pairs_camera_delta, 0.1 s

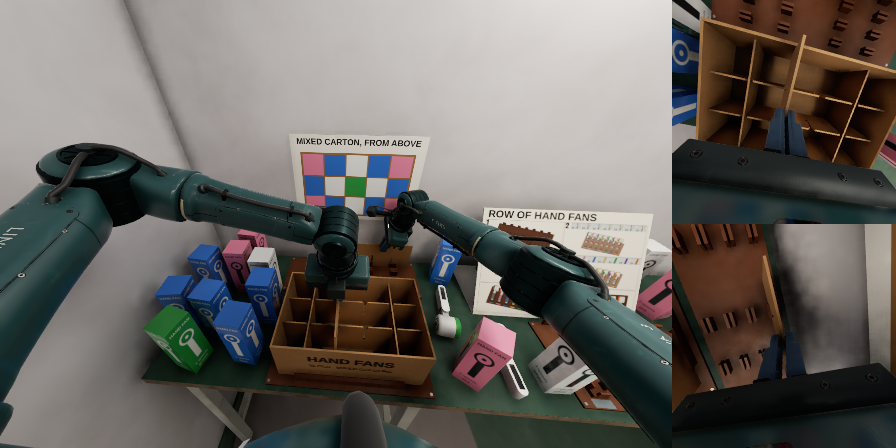R 154 73 724, -19 61 77, 7 -78 63, 7. L 4 151 481, 1 67 74, 100 4 -5, 2. Base. Head 5 36. Camera 578, 0 -81 -59

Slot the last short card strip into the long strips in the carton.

R: position x=+0 y=+0 z=+1 rotation rx=+0.4 ry=+0.0 rz=+0.0 grip=-7 | L: position x=+0 y=+16 z=+12 rotation rx=+0.1 ry=+0.2 rz=+0.0 grip=-2 | base forward=+0 left=+0 turn_left=+0.0
